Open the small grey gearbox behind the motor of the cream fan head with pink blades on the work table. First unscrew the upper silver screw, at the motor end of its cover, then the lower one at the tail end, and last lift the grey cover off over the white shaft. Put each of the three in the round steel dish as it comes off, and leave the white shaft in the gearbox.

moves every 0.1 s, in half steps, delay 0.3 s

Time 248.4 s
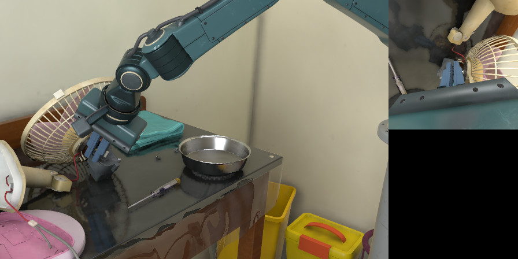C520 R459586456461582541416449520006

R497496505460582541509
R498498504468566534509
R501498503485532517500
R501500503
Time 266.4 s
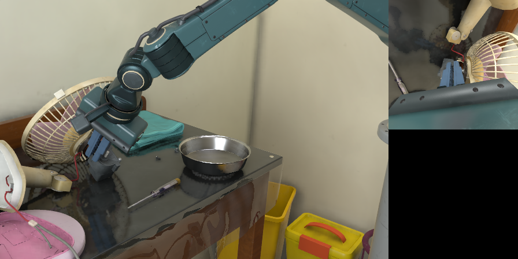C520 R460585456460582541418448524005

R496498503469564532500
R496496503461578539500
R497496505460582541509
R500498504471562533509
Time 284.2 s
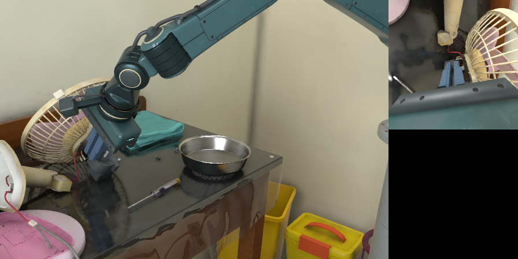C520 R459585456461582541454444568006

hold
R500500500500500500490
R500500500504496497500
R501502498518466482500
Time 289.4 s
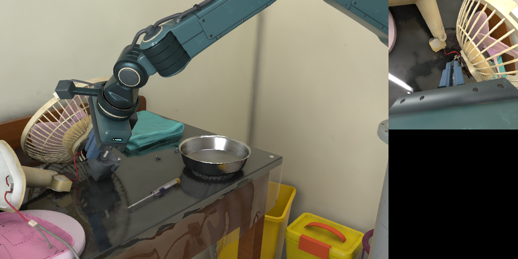C520 R458585457461582541472446580005

R504504495541416457500
R504504497536426462500
R502502496522456477500
R501500498506484492500
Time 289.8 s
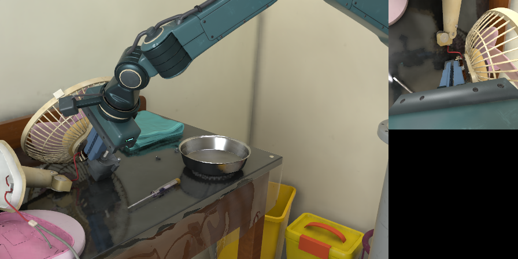C520 R459585456460582541429444543005

hold
hold
R500500500500500500509
R500500500496506503500
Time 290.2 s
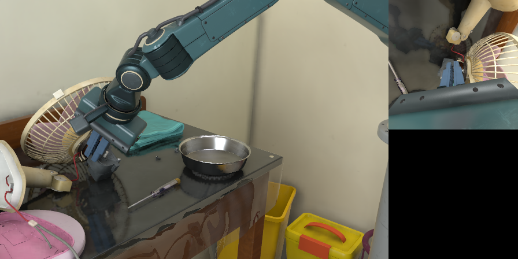C520 R459585456460582541417449523005

R497498501483534516500
R496498503469564532509
R496496505462582542509
R497496505462584542509
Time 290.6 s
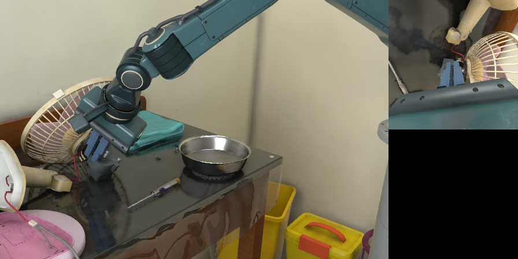C520 R459585456461582541422446533006

R498498504469564532509
R499500502485530517500
hold
hold
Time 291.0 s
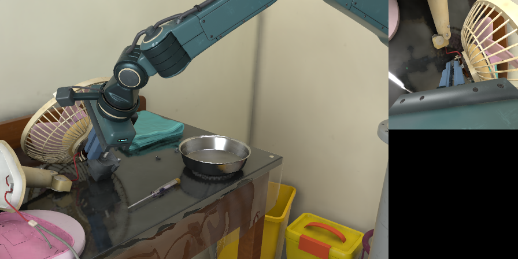C520 R458585456461582541468446578006

R499500502501500498490
R500500500502494496500
R501502498515468483500
R502502496531436468500
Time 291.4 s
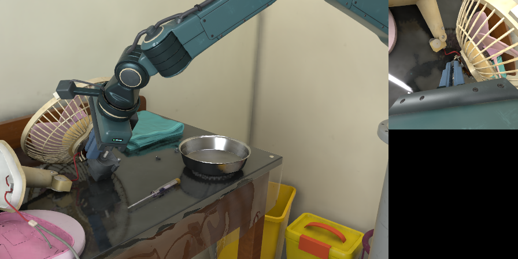C520 R458585456460582541472446579006

R504504497540420459500
R504504495541416457500
R504502497529438467500
R501502498515468483500
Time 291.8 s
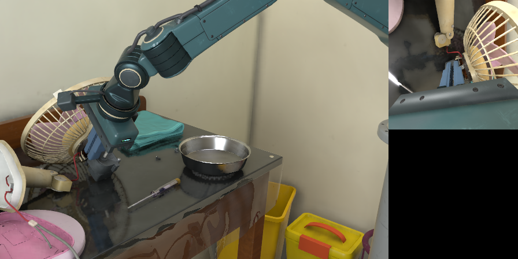C520 R459585456460582541436443552005

hold
hold
R501500498500500500509
hold
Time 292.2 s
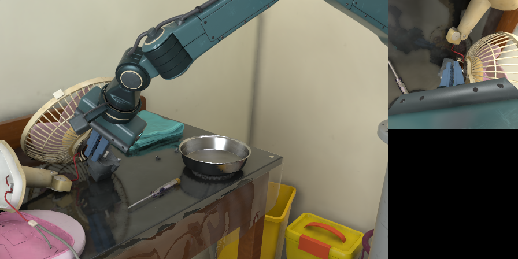C520 R459585456461582542417449523005

R500500500496506503500
R497498501483534516500
R496498503469564532509
R496496505462580542509
R497496505461582543509
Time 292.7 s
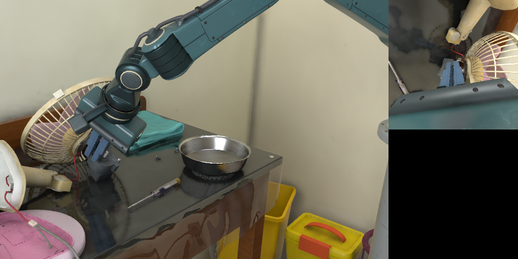C520 R459585456461582542422446533006

R497498505469564532509
R498500504486530515500
R499500502
hold
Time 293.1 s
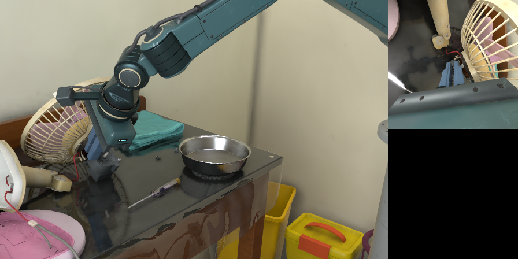C520 R458585456461582541469446578006

R502500501500500500490
hold
hold
R501502498510480489500
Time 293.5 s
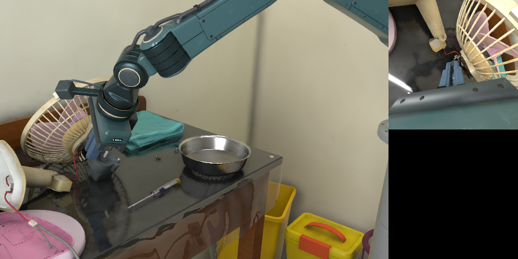C520 R458585456460582542472446580006

R502502496525446472500
R503504495536424462500
R503504495541416457500
R504504497536428462500
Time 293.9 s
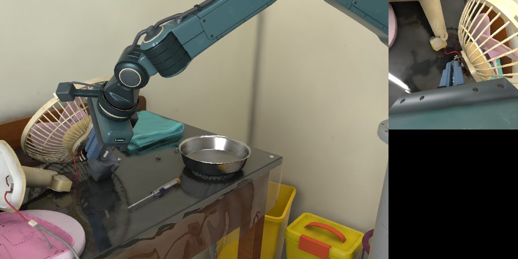C520 R459585456460582541448443563005

R501502498519458478500
R501500498506484492500
hold
hold
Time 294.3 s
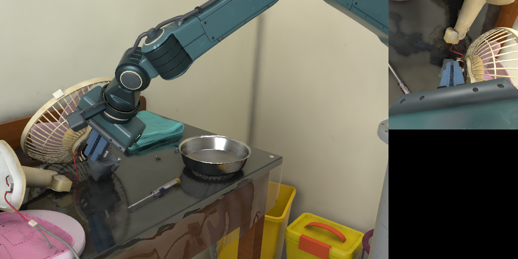C520 R459585456461582542418448525005

hold
R500500500500500500509
R500500500496506503500
R499498502485534517500
